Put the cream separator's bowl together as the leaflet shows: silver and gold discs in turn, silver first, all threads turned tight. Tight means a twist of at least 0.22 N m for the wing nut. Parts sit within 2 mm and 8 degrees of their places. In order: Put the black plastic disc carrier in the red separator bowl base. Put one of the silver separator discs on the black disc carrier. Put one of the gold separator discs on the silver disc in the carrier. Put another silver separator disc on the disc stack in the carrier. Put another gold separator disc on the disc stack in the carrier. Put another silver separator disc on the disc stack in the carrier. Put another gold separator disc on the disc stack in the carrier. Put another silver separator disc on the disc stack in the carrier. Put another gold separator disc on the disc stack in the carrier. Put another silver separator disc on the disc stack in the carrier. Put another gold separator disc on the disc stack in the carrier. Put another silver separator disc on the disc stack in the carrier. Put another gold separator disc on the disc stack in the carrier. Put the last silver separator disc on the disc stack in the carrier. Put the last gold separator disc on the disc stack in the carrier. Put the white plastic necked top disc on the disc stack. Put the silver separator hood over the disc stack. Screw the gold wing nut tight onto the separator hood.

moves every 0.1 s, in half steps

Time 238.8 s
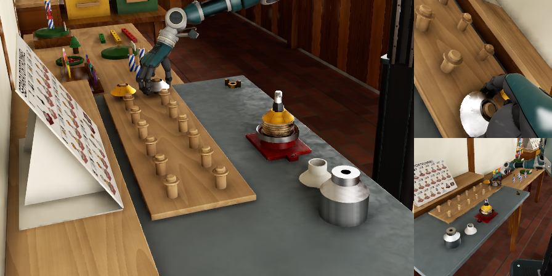C525 R457650663498600498429497429075t515502624i524592626m506592625r490541565l479539559e550579698

Rl501500498
Rm500498500
Ri500498500r500500499
Rt500502500
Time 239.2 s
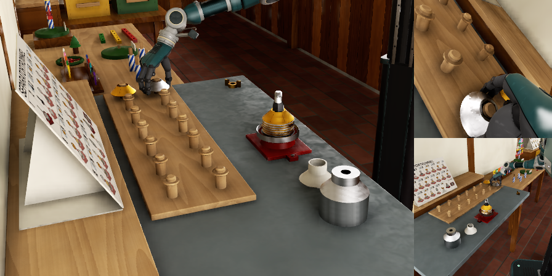C525 R457650663498600498429497429074t515503624i524592625m506591625r490540564l479539557e550579698

hold
R502494501
R504482499
R503466497
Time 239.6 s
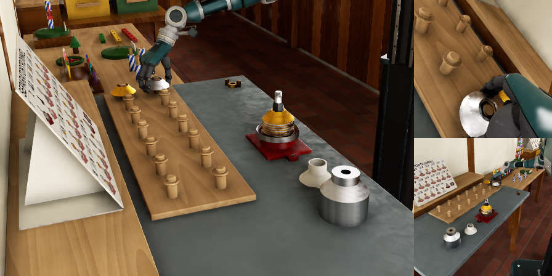C525 R457648663498600498429497429073t515503624i524591625m506590625r490540564l479539557e550579699

R505438496
R512416490
R532418467
R551436442499500498500
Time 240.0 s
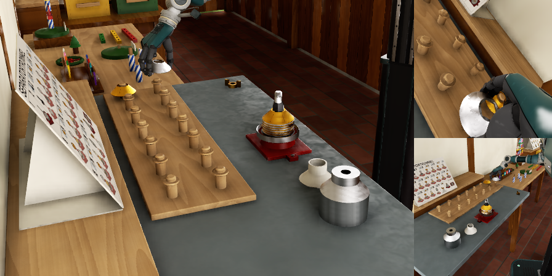C525 R461632659498600498429497429073t515503624i524591625m506590625r490540564l479539557e552572706

R565460426
R570474420
R573482417498498499500
R573484417
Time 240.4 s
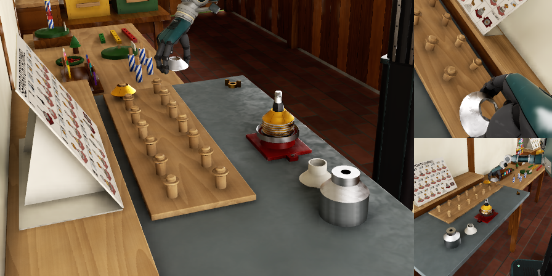C525 R476626642499600497430497429073t515503624i524591625m506590625r490540564l479539557e558572709

R573484419
R573482419499500498500
R573482417
R573482417
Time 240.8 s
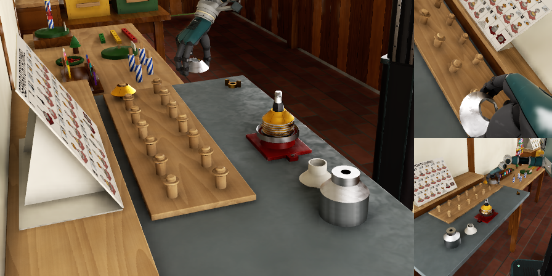C525 R491623624499600497430498429073t515503624i524591625m506590625r490540564l479539557e560576707

R573482419
R573482419498500499500
R572482420
R572482420499498498500
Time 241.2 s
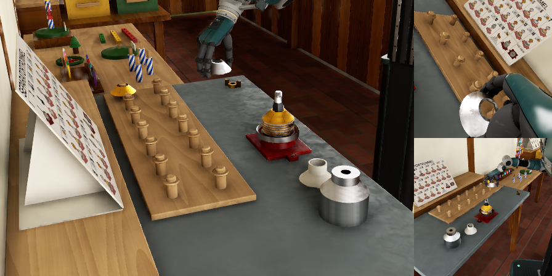C525 R507619607500600496430497429073t515503624i524591625m506590625r490540564l479539557e560583701

R572482420
R573484417
R573484417498500499500
R573484419
